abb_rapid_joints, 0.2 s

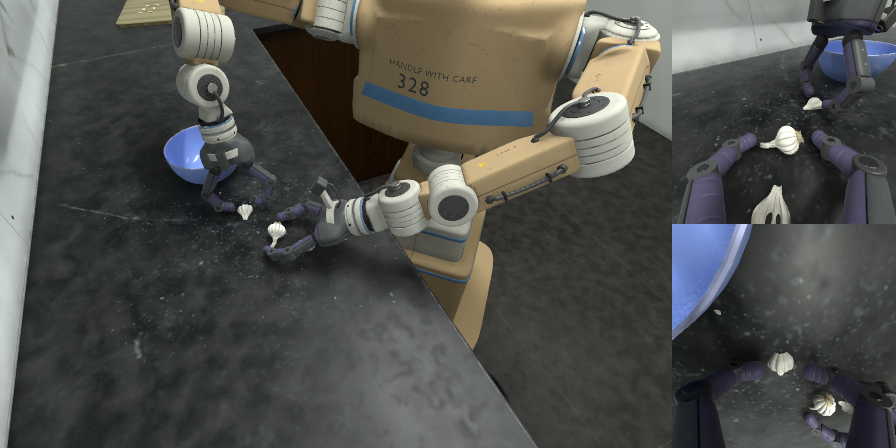R joints 129 44 -124 102 -60 22 34, 452 -282 848, 14 23 -96, -45 88 14, 38, tips 0 -28 130, 0 27 130. L joints 98 -4 -120 68 4 9 -169, 490 -195 855, 18 -89 -42, -98 -19 -1, 63, tips 0 40 146, 0 -40 146. Torso joints 347. Camera 900 97 1401, -63 -27 -73, -38 92 -2
T_ROB_R: MoveAbsJ [128.7,43.6,-123.8,101.8,-59.7,22.0,33.8], vmax, fine, tool0;
T_ROB_R: g_MoveTo 37.8;
T_ROB_R: Set_thumb [0.0,-27.6,129.8];
T_ROB_R: Set_index [0.0,26.8,130.4];
T_ROB_L: MoveAbsJ [98.3,-4.5,-120.4,67.9,4.4,9.1,-169.0], vmax, fine, tool0;
T_ROB_L: g_MoveTo 63.1;
T_ROB_L: Set_thumb [0.0,40.1,146.0];
T_ROB_L: Set_index [0.0,-39.6,146.3];
Set_torso [347.4];

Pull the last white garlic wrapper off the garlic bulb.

T_ROB_R: MoveAbsJ [131.0,43.2,-123.0,101.1,-61.8,24.3,33.5], vmax, fine, tool0;
T_ROB_R: Set_thumb [0.0,-27.5,129.8];
T_ROB_R: Set_index [0.0,27.3,130.3];
T_ROB_L: MoveAbsJ [100.7,-2.4,-119.8,71.4,3.8,8.5,-168.2], vmax, fine, tool0;
T_ROB_L: g_MoveTo 63.6;
T_ROB_L: Set_thumb [0.0,40.4,146.0];
T_ROB_L: Set_index [0.0,-39.9,146.4];
